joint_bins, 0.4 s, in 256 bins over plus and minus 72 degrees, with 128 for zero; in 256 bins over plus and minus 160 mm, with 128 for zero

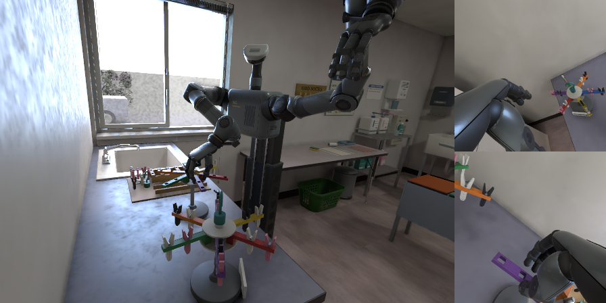R joints 101 6 -98 81 64 -82 119, 552 188 198, 5 -3 -100, 95 -30 5, 24, tips 16 27 124, 25 68 125, 6 67 125, -13 41 59. L joints 30 101 18 74 94 -101 -5, 441 606 579, 0 0 -100, -100 0 0, 96, tips 17 13 122, 29 -106 123, 6 -107 125, -18 -107 121. Torso joints 770. Base. Camera 1024 818 535, -67 -69 -28, -73 68 6

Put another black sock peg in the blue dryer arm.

130 128 127 128 130 129 128 66 129 128 128 128 126 128 128 127 128 128 128 131 128 128 127 128 128 128 128 255 128 128 128 128 128 128 128 128 128 128 128 128 128 128 128 128
